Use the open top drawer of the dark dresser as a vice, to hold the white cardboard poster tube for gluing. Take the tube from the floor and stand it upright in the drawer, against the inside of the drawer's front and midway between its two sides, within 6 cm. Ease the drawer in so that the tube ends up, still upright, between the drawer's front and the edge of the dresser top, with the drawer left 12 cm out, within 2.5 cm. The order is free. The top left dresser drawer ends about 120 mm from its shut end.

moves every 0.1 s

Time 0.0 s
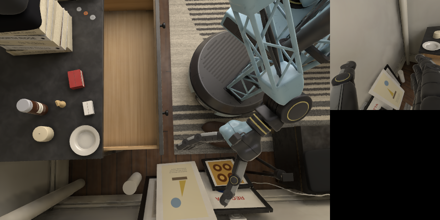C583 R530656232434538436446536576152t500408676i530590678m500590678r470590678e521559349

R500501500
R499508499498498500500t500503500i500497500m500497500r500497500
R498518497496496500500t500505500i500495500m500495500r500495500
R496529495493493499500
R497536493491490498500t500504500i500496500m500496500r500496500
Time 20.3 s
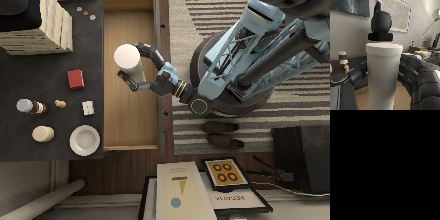C583 R471681321413497549549501587070t500448675i530541678m500541678r470541678e583615365

R504522541500506499500e509497502
R504519536500506500500e508498501
R503516527500505500500e504499502
R502511520
R501505509
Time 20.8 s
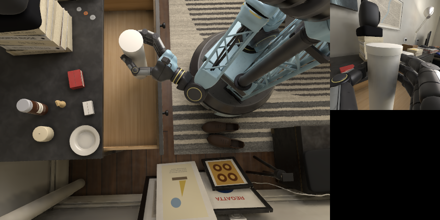C583 R472688336416496555555501584070t500448675i530541678m500541678r470541678e584615366

hold
hold
hold
R503511500500501499500
R506522500500502498500
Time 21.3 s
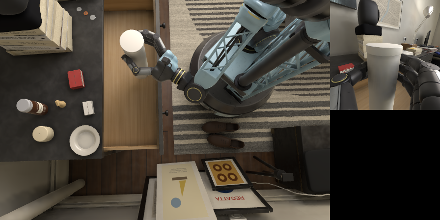C583 R473691337417497556556500583070t500448675i530541678m500541678r470541678e583615365

R506527500500503498500
R506524500500502498500
R505524499500502498500
R506522500
R505520500500502499500
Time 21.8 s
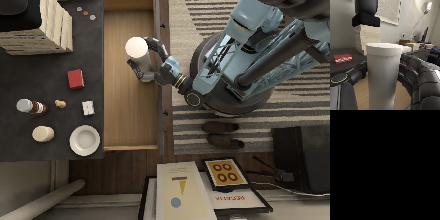C583 R476704337419499559559498581070t500448675i530541678m500541678r470541678e574618361

R507516501500501499500
R507514500
R506511500
R503507500
hold
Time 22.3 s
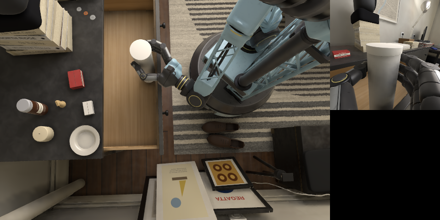C583 R479709337419500559559498581070t500448675i530541678m500541678r470541678e571620358

hold
R501504500t500525496i500485498m500486498r500486498
R501504499t500509500i500495500m500495500r500495500
R501504499t500499500i500501500m500501500r500501500
R501504499
hold
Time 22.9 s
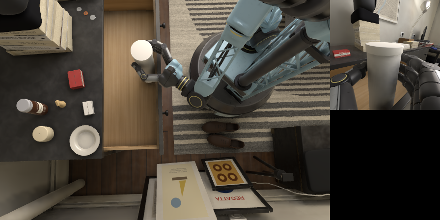C583 R479709336419500559559498581075t500445675i530544678m500544678r470543678e571620358

R502502498t500500499i500500499m500500499r500500499
R506501495t500498500i500502500m500502500r500502500
R511501492t500494500i500509500m500509500r500509500
R514502489t500490500i500515500m500515500r500515500
R518501488t500487500i500515500m500515500r500515500
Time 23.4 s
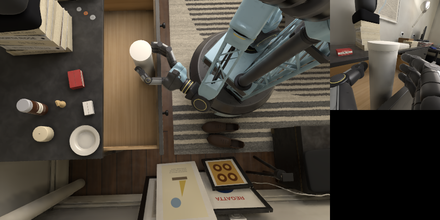C583 R484710333419500559559498581092t500439675i530554678m500554678r470554678e571620357

R523501486500501500500t500488500i500513500m500513500r500513500
R529502486t500489500i500511500m500511500r500511500
R535504491500502501500t500490500i500511500m500511500r500512500
R541504496500504501500t500489500i500511500m500512500r500512500e505498496
R545505500500505501500t500489500i500512500m500512500r500512500e501499499
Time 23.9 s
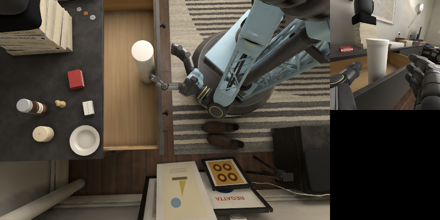C583 R503710328421500561561499579126t500423676i530571678m500572678r470572678e574620354

R545507502500505501500e497501499
R543514504500505500500t500496500e494504496
R537522505498505499500t500500501e489506493
R524531505496504497500t500502500e487507489
R511538505495503495500e490507487
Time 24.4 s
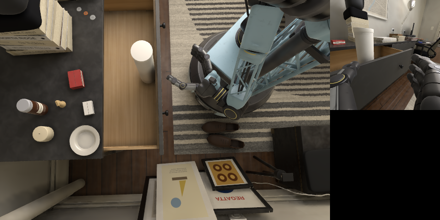C583 R521721331425504566566500575136t500419676i530578678m500578678r470578678e569622350

R501541504495502493500e493506487
R496538504494502493500e498504489
R494535503494501494500e497503493
R494531502495500495500
R496520502496500496500
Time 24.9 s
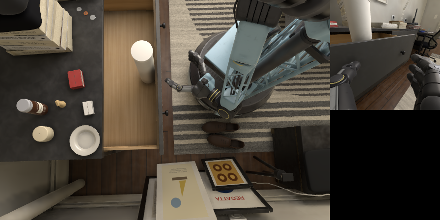C583 R519740332427516566567499574135t500420676i530578678m500578678r470578678e563627342

hold
hold
R500501500
R499501500
R495501500
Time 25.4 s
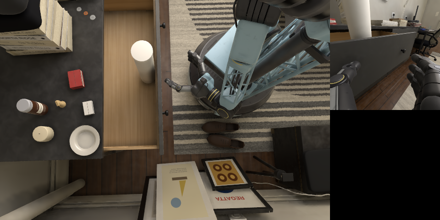C583 R518740333427518566567500574135t500420676i530578678m500578678r470578678e563627342

R490501500
R488501500
R488501500
R485501500
R480501501
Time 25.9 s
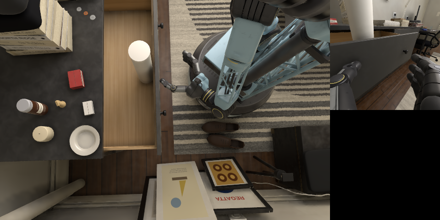C583 R512740332427518566567499575133t500421676i530578678m500578678r470578678e561628343

R476501501t500498500
R473501501
R472501501t500497500
R472501500
R472501500
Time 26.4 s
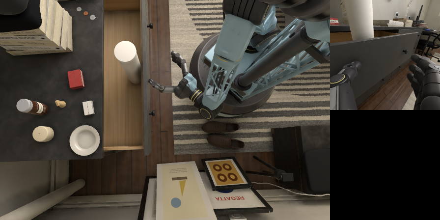C583 R498740331427518566567499574133t500422676i530578678m500578678r470578678e556629345

R471501501t500496499
R471501501
R472501500t500496499
R476501500
R480501500t500496499
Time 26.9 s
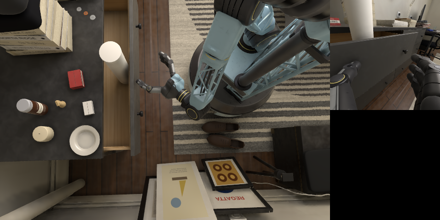C583 R485740331427518566567499574134t500421676i530578678m500578678r470578678e551632347

R485501500t500496499
R489501500t500495499
hold
hold
hold
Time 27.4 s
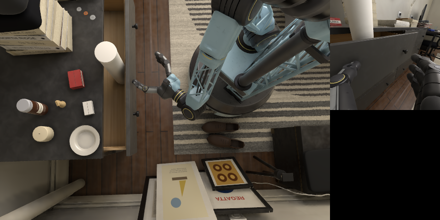C583 R481740331427518566567500574135t500420676i530578678m500578678r470578678e550632347

R512496501t500491498i500504500m500504500r500504500
R524492501t500487498i500507500m500507500r500507500
R532489500t500491500i500509500m500509500r500509500
R532490500t500493501i500507501m500509500r500509500
R533489500t500498501i500506500
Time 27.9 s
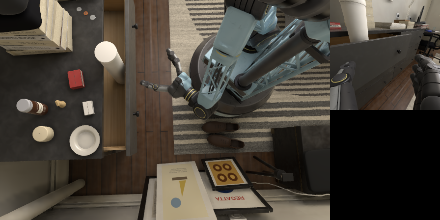C583 R494735332427518565567500575152t500406675i530589678m500589678r470589678e558628348

R533490501i500503500
R533489501
R531489501
R521494500
hold
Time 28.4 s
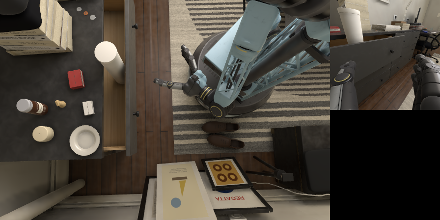C583 R508730332427518565567500575152t500407676i530591678m500591678r470591678e568622351

hold
R500501500
hold
hold
hold
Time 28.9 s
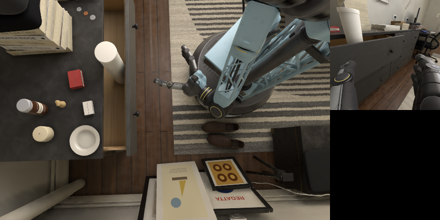C583 R508730332427518566567500574152t500407676i530591678m500591678r470591678e568623350

hold
hold
hold
hold
hold
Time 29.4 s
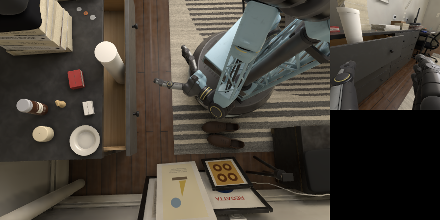C583 R508730332427518566567500574152t500407676i530591678m500591678r470591678e568623350

done
